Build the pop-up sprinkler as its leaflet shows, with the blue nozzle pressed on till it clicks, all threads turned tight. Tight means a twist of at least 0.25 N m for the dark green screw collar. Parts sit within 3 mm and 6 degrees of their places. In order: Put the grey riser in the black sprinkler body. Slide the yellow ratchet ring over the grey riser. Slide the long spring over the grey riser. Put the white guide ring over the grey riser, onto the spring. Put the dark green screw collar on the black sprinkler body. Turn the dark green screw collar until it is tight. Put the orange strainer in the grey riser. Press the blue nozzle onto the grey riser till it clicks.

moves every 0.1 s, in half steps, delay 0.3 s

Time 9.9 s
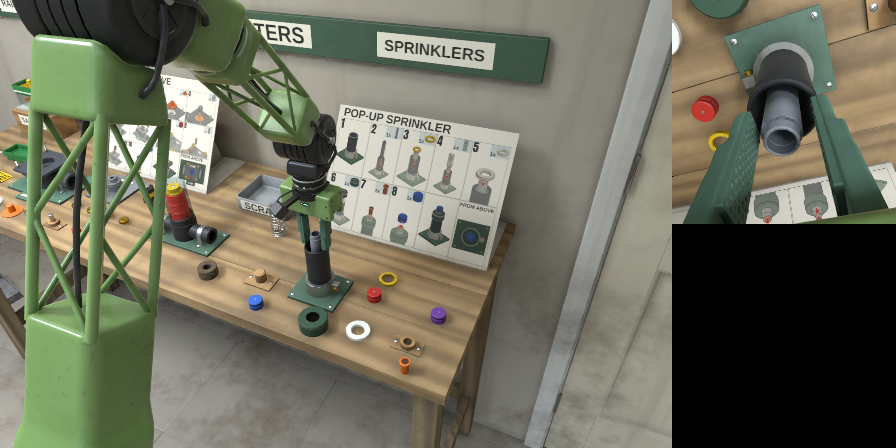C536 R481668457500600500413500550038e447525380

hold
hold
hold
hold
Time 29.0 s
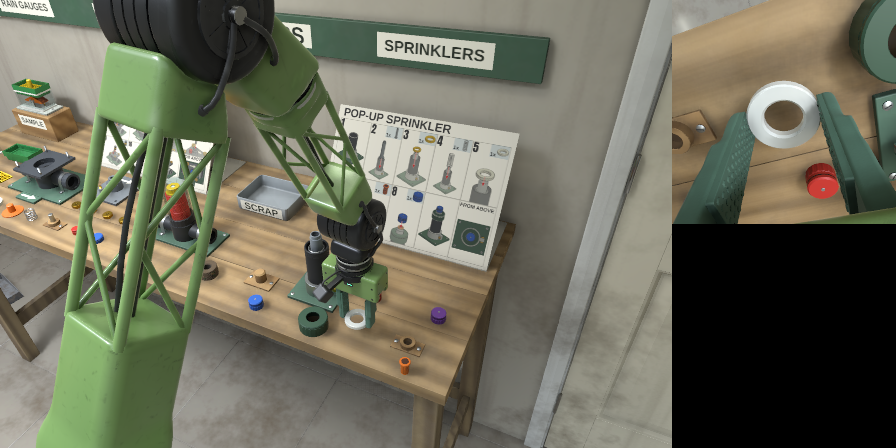C536 R500687428500600500414500551045e461526374

R469424549
R466430557500502500500
R461440563
R455454571
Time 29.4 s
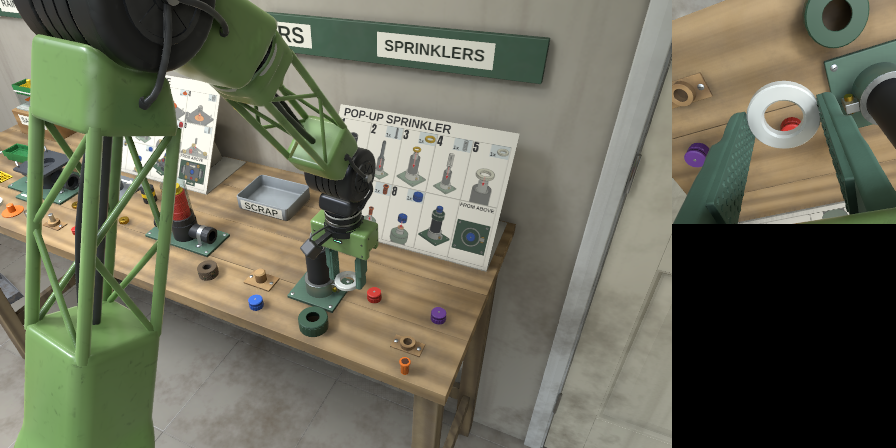C536 R495667435501600500414500551045e450521366

R455470574
R463498560
R476518539
R489518519
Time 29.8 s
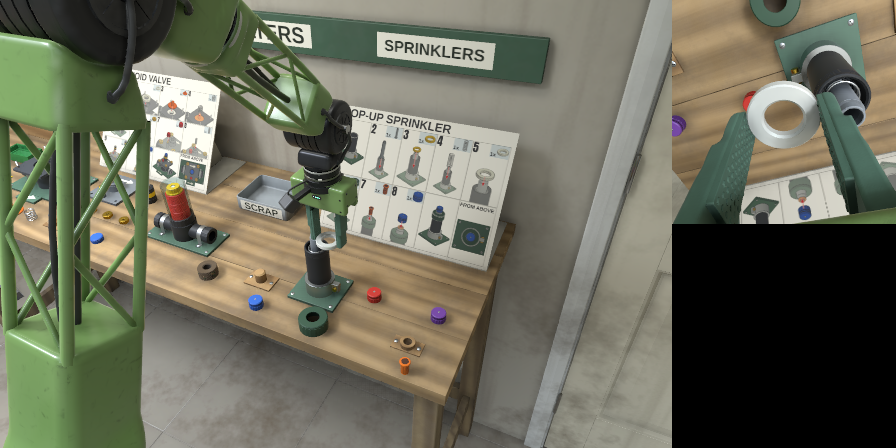C536 R486655450501600500414501552045e444520369

hold
R500500500
hold
hold
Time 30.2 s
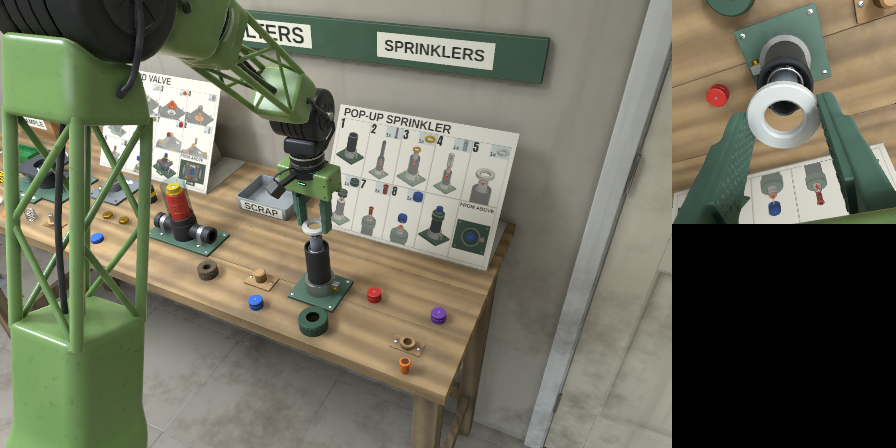C536 R481657457500600500414500552045e444522374

hold
R501510498
R501520498
R500526500
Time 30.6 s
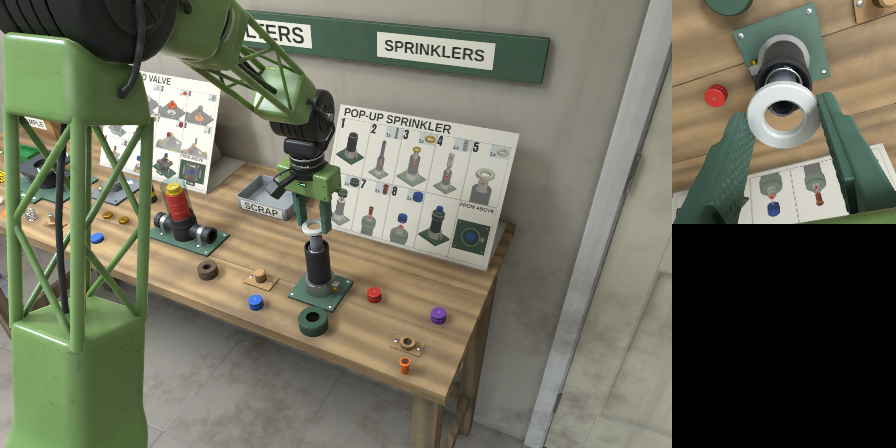C536 R481657457500600500414500552045e444522374

R500526500
R500526500
R500526500
R500524500
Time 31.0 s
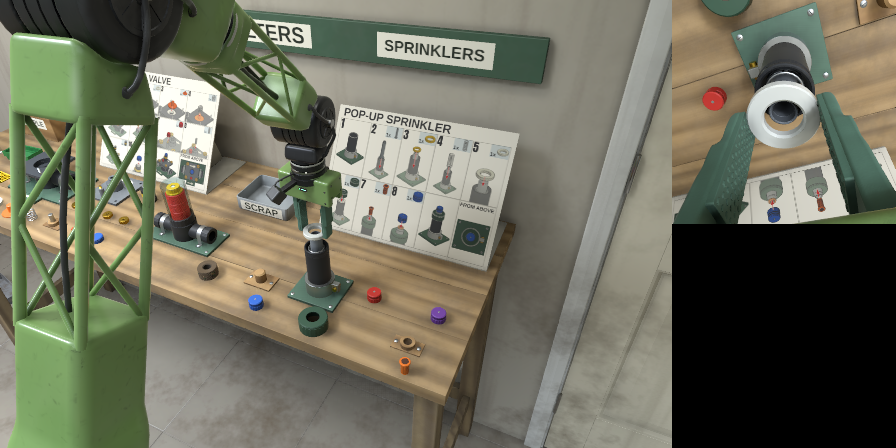C536 R481661457500600500414500552045e445523377

R500522500
R500514500
R500504500500500500511
hold
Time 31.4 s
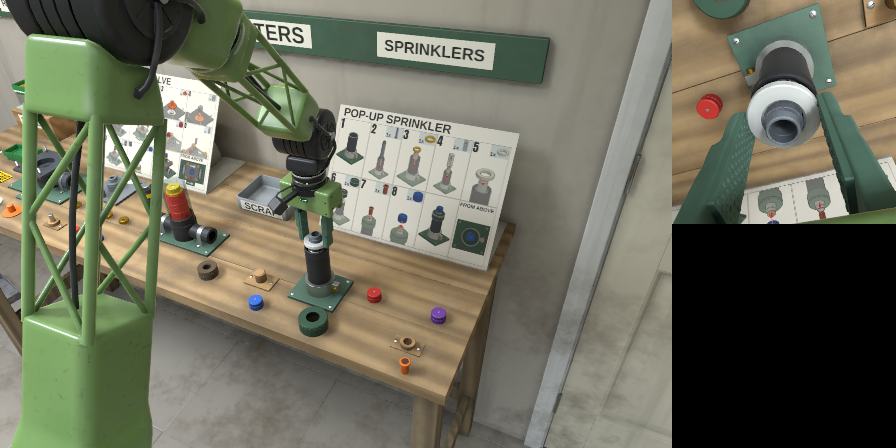C536 R481667457500600500414500552045e447525380

hold
hold
hold
hold
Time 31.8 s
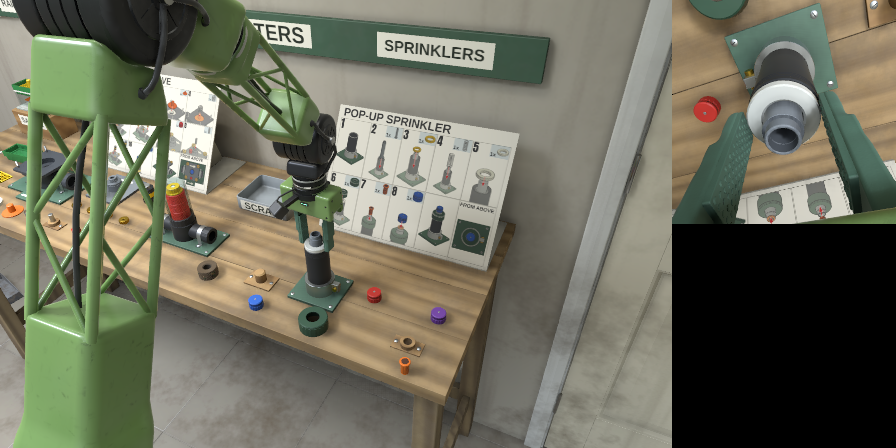C536 R481668457500600500414500552057e447525380

R500472497
R499448492500496500500
R495464456500488500500
R491504421500482500523
R489536410500480500500
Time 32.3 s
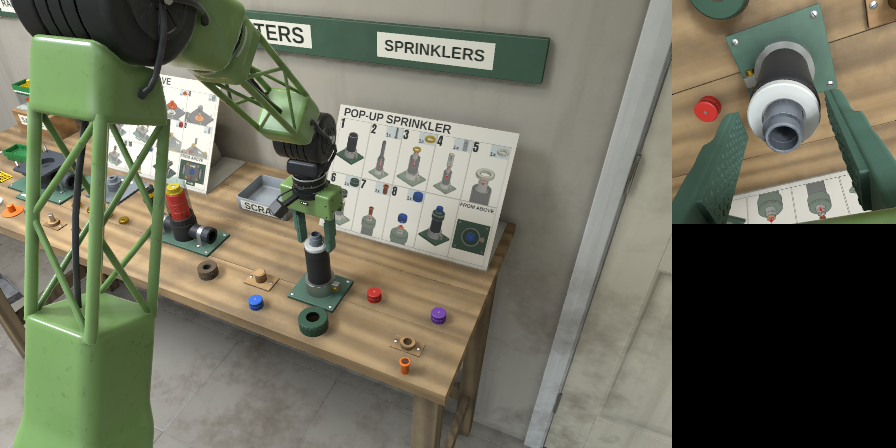C536 R481664457500600500414500551057e445523376

R489556417500478500500
R493578435499478502500
R495584449499478502500
R496578472500478500500
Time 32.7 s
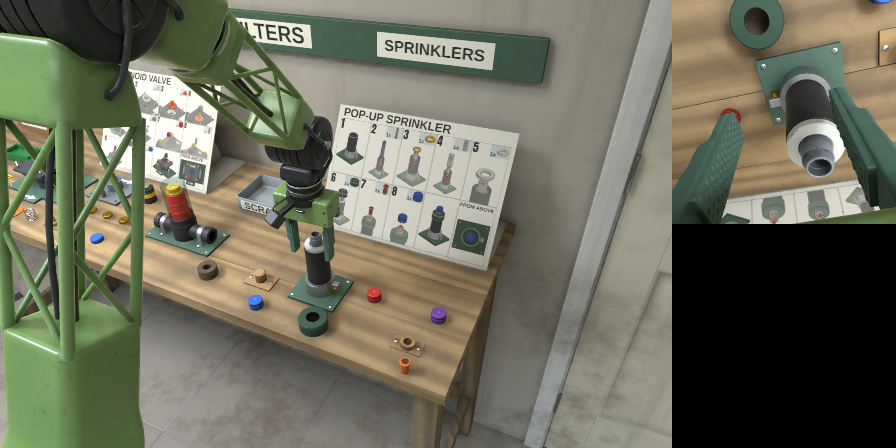C536 R479666441501600501408500539075e444520368

R498560486500478500500
R499532494
R501512498498496499500
hold
